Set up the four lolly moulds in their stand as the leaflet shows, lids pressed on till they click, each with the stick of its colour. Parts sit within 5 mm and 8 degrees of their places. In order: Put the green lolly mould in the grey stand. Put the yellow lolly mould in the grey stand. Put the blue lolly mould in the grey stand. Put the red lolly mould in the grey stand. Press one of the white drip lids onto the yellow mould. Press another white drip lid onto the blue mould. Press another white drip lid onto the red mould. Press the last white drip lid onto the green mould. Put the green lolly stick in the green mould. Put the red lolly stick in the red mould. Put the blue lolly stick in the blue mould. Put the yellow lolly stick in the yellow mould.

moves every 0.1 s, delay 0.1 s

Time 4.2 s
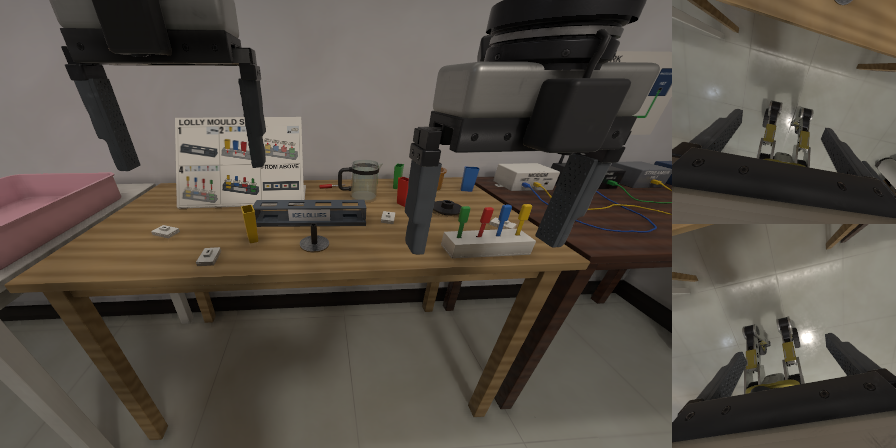C529 R534531295500600500600500509110e600489271 L468518310500600500600500509110e420476258 E495529

hold
R500498500 L500498500
R500494500e500494500 L500494500e500494500
R500489500e500488500 L500489500e500488500
R500484500e500483500 L500484500e500482500
R500479500e500480500 L500479500e500480500
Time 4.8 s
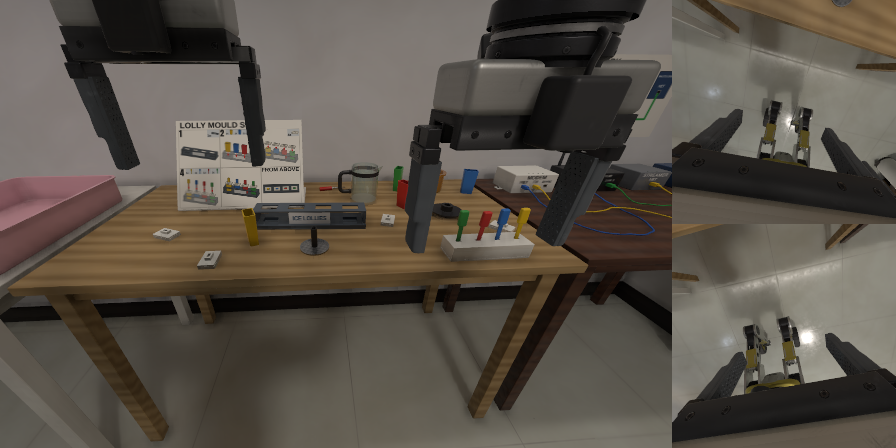C529 R534530295500600500600500509110e600490271 L468518310500600500600500509110e420477258 E495529

R500474500e499478500 L500474500e501478500
R500475500e499478500 L500475500e501478500
R500477500e500478500 L500476500e501479500
R500478500e500479500 L500478500e500479500
R500479500e500479500 L500479500e500479500
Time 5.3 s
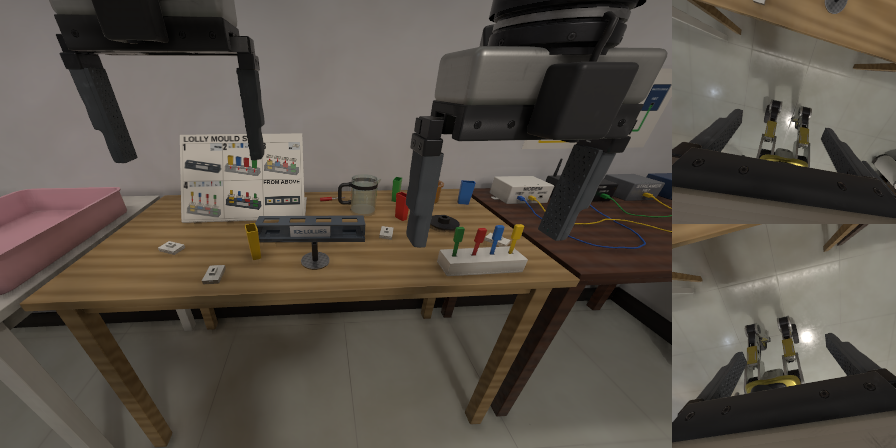C529 R534529295500600500600500509110e600490271 L468516310500600500600500509110e420477258 E495529

R500481500e500479500 L500481500e500479500
R500480500e500479500 L500480500e500479500
R500479500e500479500 L500479500e500479500
R500478500e500479500 L500478500e500479500
R500479500e500479500 L500479500e500479500
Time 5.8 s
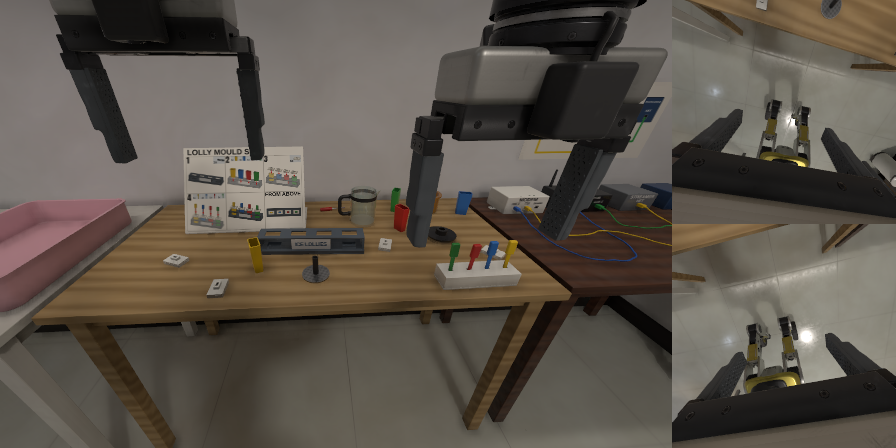C529 R534529295500600500600500509110e600490271 L468516310500600500600500509110e420477258 E495529

R500479500e500479500 L500480500e500479500
R500480500e500479500 L500480500e500479500
R500480500e500479500 L500480500e500479500
R500480500e500479500 L500480500e499479500
R500479500e500479500 L500479500e500479500
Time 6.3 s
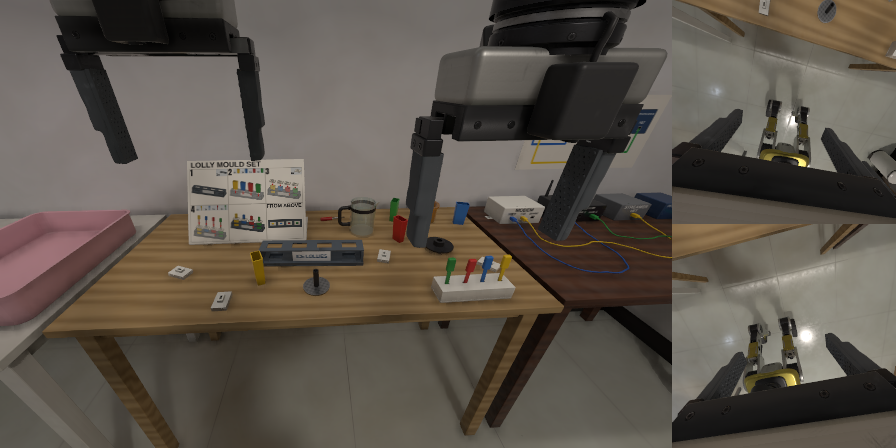C529 R534529295500600500600500509110e600489271 L468516310500600500600500509110e420476258 E495529

R500479500e500479500 L500479500e500480500
R500482500e500480500 L500482500e499480500
R500487500e501482501 L500487500e498481500
R500493500e501489501 L500493500e499488500
hold
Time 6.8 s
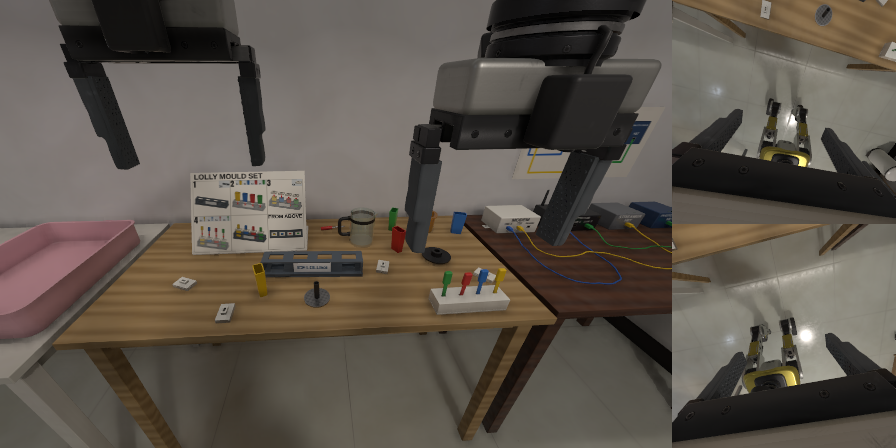C529 R534531295500600500600500509110e600490271 L468518310500600500600500509110e420477258 E495529

hold
hold
hold
hold
B502500500
B507500500
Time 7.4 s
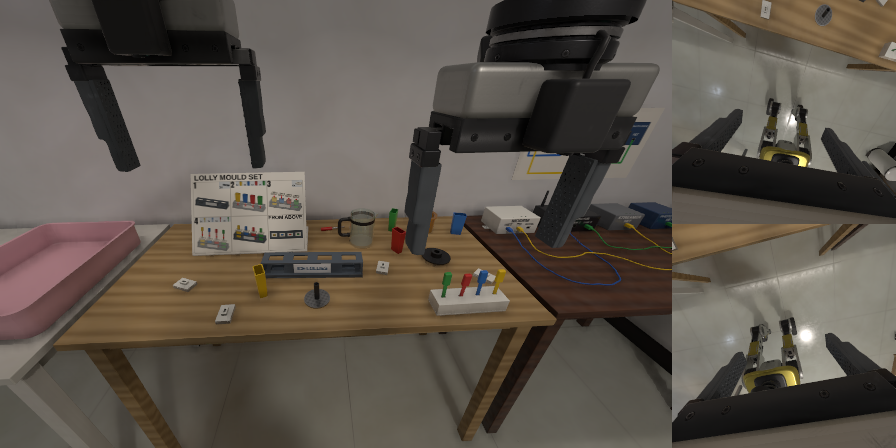C529 R534531295500600500600500509110e600489271 L468518310500600500600500509110e420476258 E495529

B516500500
B526500499
B535500499
B542500499
L500500501 B549500499
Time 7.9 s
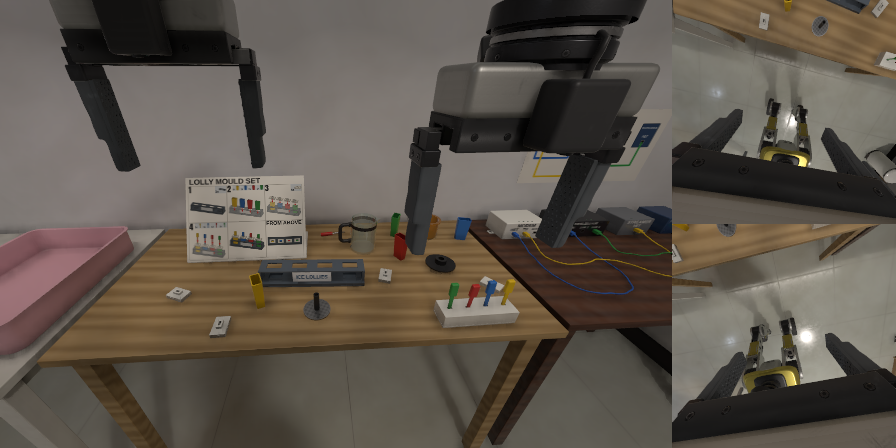C529 R534531295500600500600500509110e600489271 L468518310500600500600500509110e420476258 E495529

B555500499
B560500499
B565500498
B568500498
B570500498
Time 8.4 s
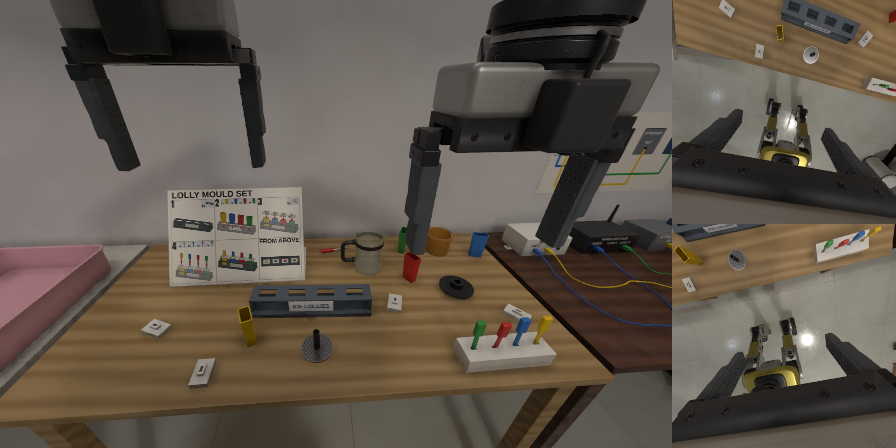C529 R534531295500600500600500509110e601489268 L468518310500600500600500509110e420476254 E495529

B570500499
B570500499
B568500499
B565500498
B560500498
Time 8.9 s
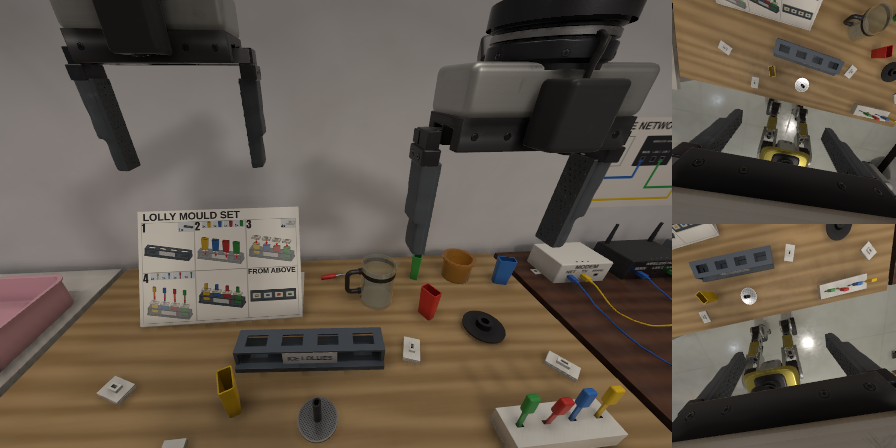C529 R534531295500600500600500509110e601489268 L468518310500600500600500509110e420476254 E495529

B555499499
B549499499
B543500499
B535501499
B526500500
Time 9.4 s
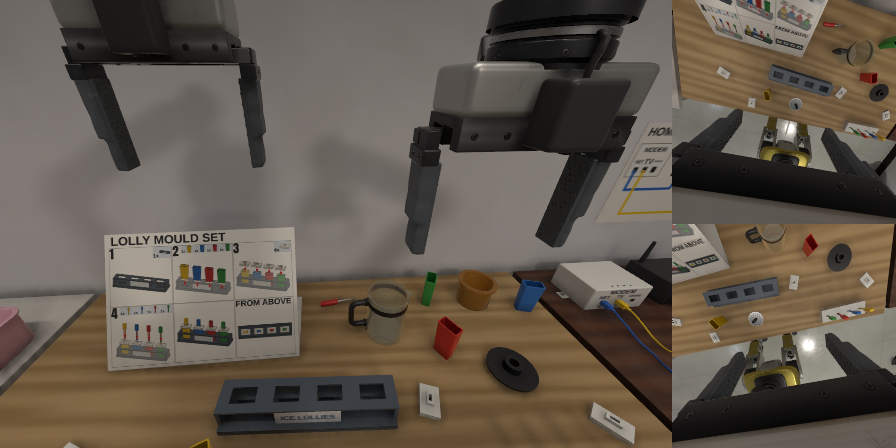C529 R534531295500600500600500509110e600489269 L468518310500600500600500509110e420476256 E495529

B517500500
B509500500
hold
hold
hold
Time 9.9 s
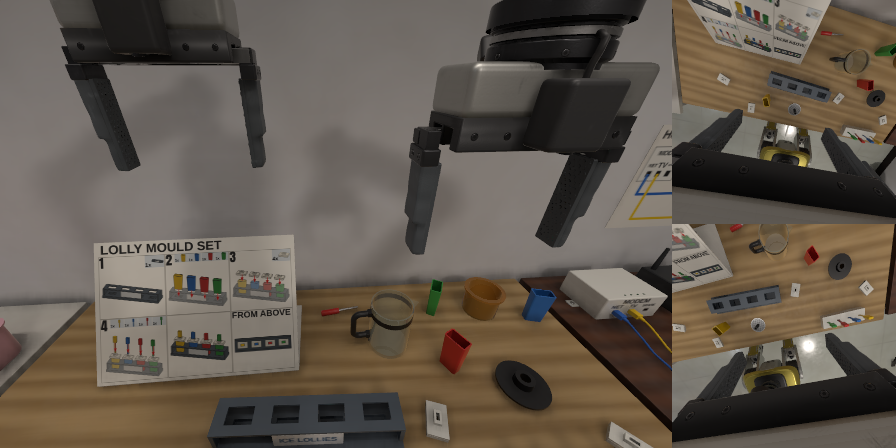C529 R534531295500600500600500509110e600489271 L468518310500600500600500509110e420476258 E495529

hold
hold
E500504
E501524
E502554
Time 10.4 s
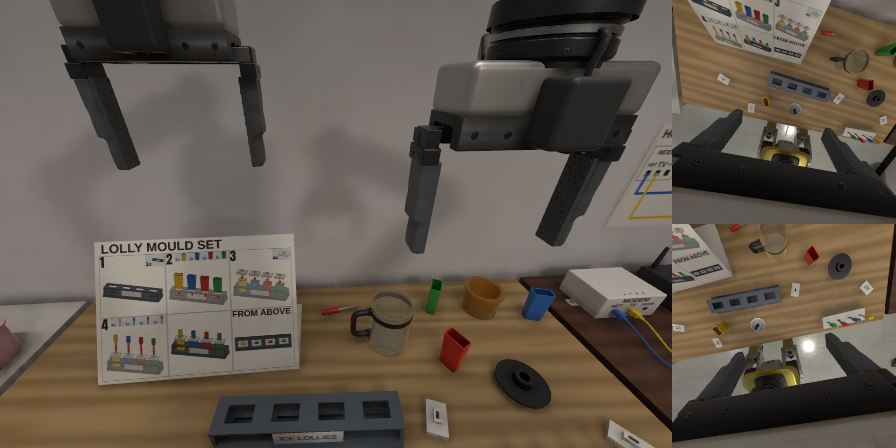C530 R534530295500600500600500509110e600489271 L468517310500600500600500509110e420475258 E495530

E504582
E504595
E504587
E503559
hold
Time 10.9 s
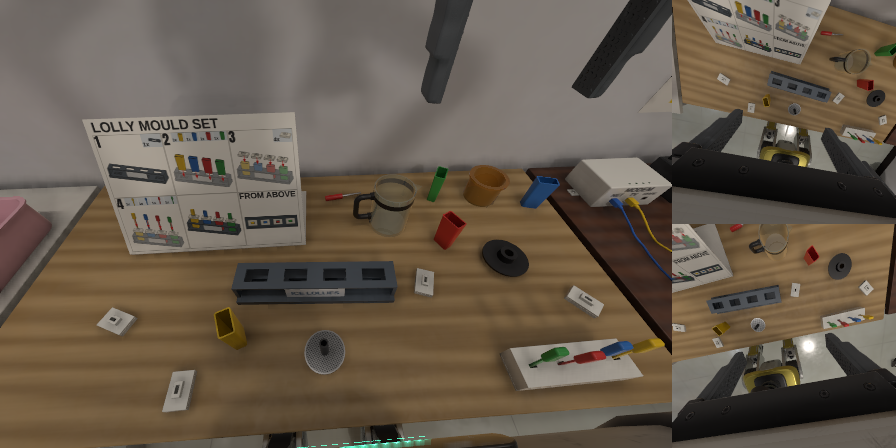C553 R535521299500600500600500507110e601480274 L470508315500600500600500507110e421466264 E496553

hold
hold
hold
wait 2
R504508510501502500460
R509518522502504500460
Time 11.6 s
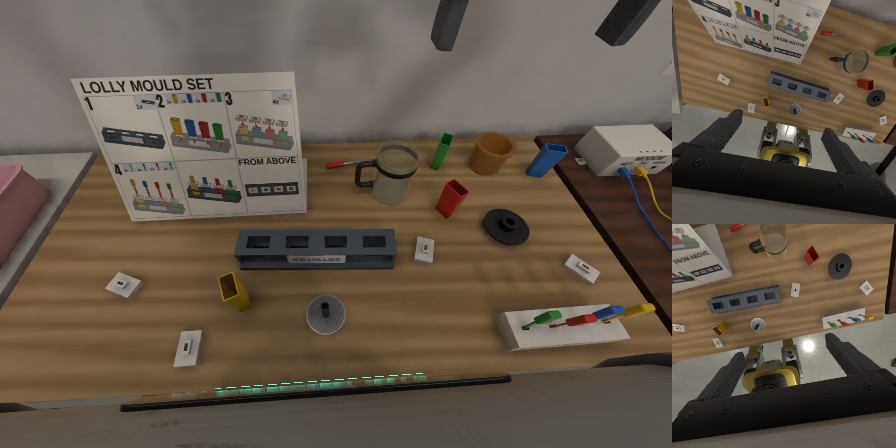C557 R535520300500600500600500506110e602479275 L470507317500600500600500506110e421465265 E496557

R514526532503505500460
R517530537504506500480
R517531539505506500500e508515506
R517532540505506500500e505513506
R518532540505507500500e503513508
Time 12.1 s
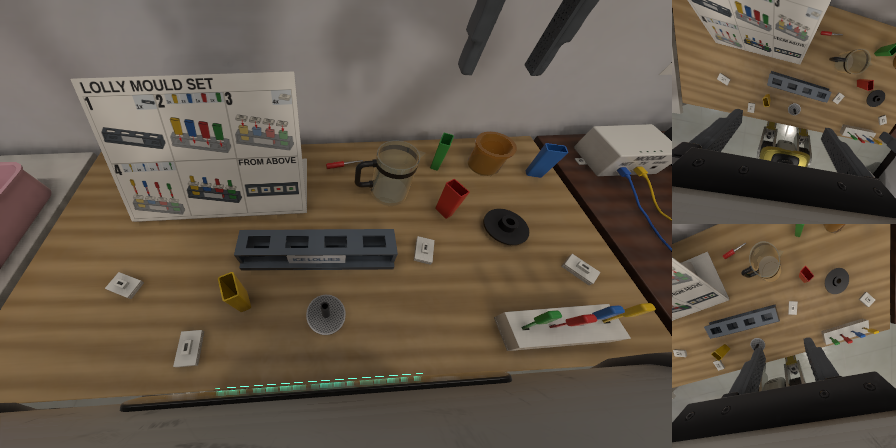C557 R543535318500600507600500496054e605487279 L470507317500600500600500506110e421465265 E496557

R518532540505507500500
R517532540505507499500
R517533540505507499500
R517533539505506499500
R518532539505506499500
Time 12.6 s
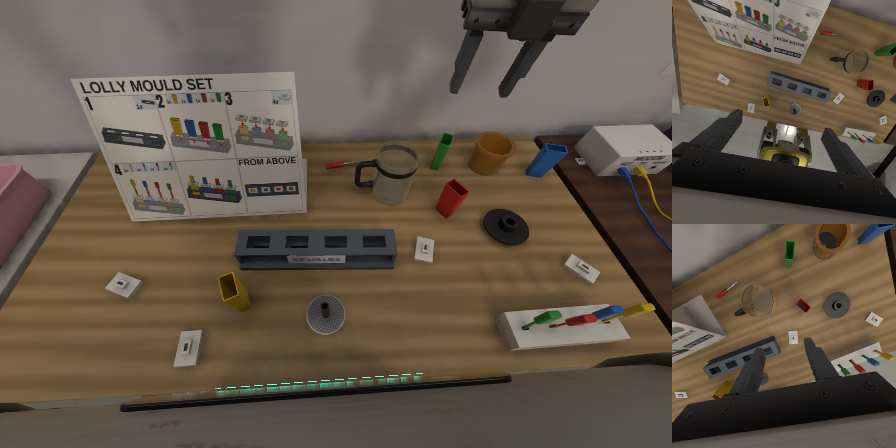C557 R552551338502599513599500484054e606494284 L470507316500600500600500506110e421465265 E496557

R517532540506506499500e493512513
R517533540506507499500e491512514
R517533539505507499500e490514515
R517533539505507499500
R517533539505506499500
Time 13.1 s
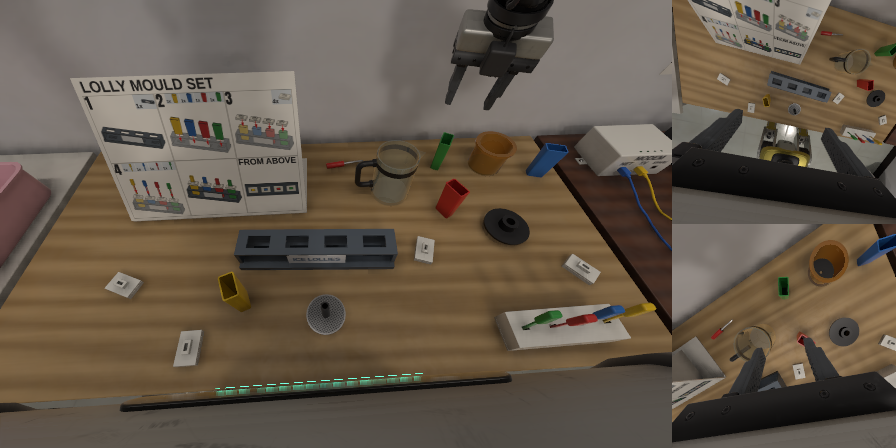C557 R562570361507597522596500471054e601503293 L470507317500600500600500506110e421465265 E496557

R517534538505506498500
R516535538505507498500
R516535537505507498500
R514535533505506499500
R511534527504505499500
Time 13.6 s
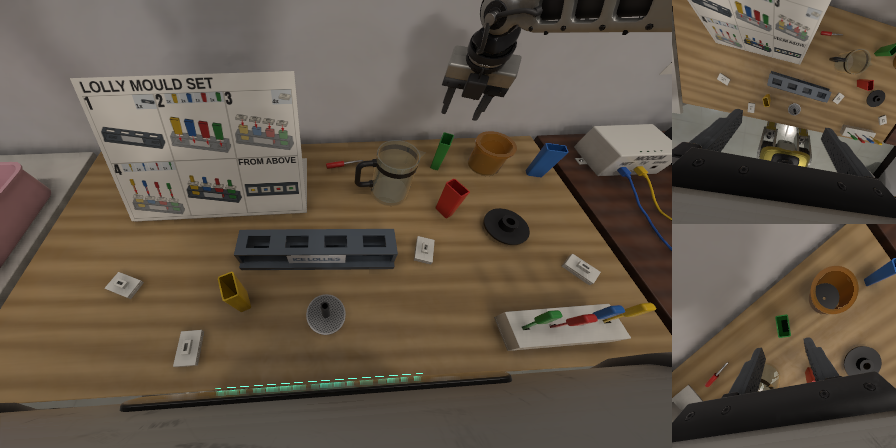C557 R570587379513595527592499461054e593513301 L470507317500600500600500506110e421465265 E496557

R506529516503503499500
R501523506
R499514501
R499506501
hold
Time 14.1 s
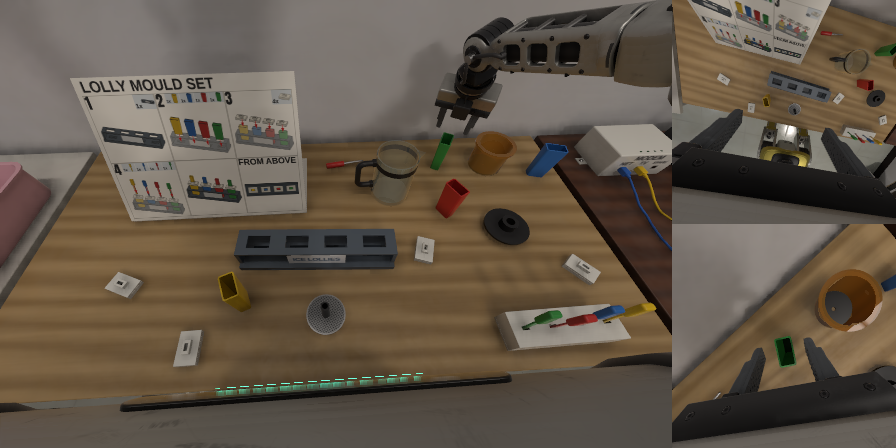C557 R574601386515594530590500456054e587524305 L470507316500600500600500506110e421465265 E496557

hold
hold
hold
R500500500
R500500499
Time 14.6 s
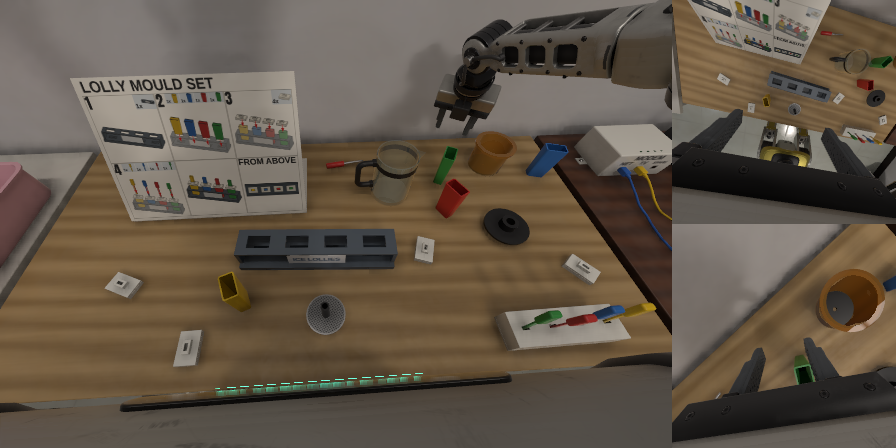C557 R574602386515594531590500457054e587524306 L470507317500600500600500506110e421465265 E496557

R499501493496500502500
R499501487492500504500
R498502481489500505500
R497502477487499506500
R497502477486499507500
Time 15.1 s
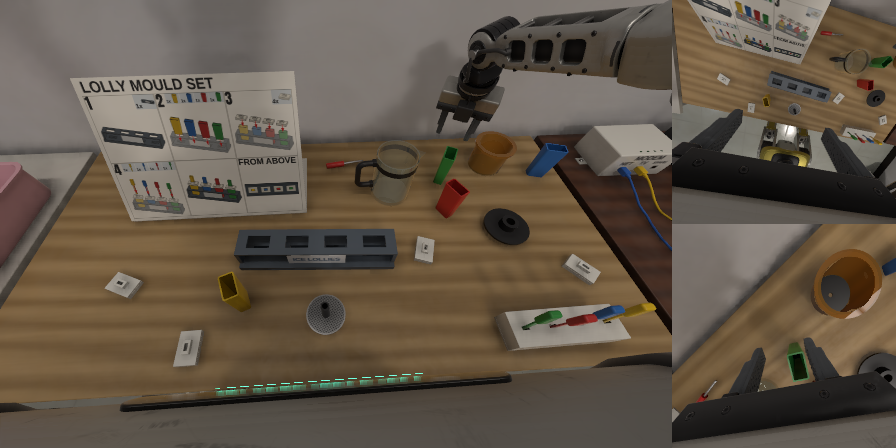C557 R573602380509598519590500457054e588524305 L470507317500600500600500506110e421465265 E496557

R498501479487499507500
R498500483490499505500
R498498489493500503500
R499500494
R500502498
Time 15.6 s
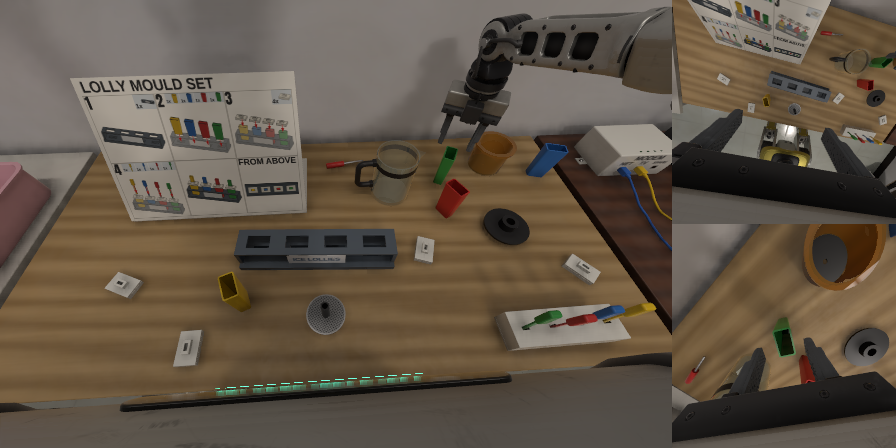C557 R572602371500600500591500458054e590525304 L470507317500600500600500506110e421465265 E496557

hold
hold
hold
R500508501 L498513495499498500460
R500516501 L495528490498497500460
R499520500 L492540487498496500460e476512502
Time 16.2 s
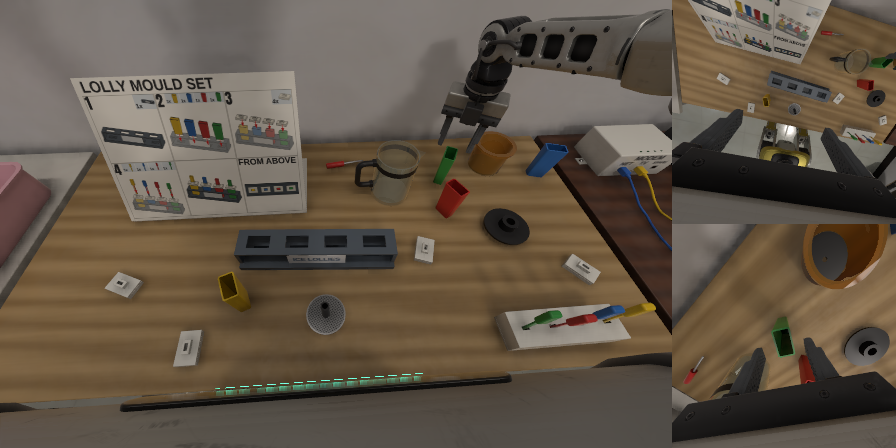C557 R572605371500600500591500458054e589528305 L470511315500600499600500508081e418466265 E496557

R499520500 L491546484498495499485
R500518500 L491549482497494499500
R500515500500500500471 L491549482497494500500
R500508501 L492549483497494500500
L492549483497494499500
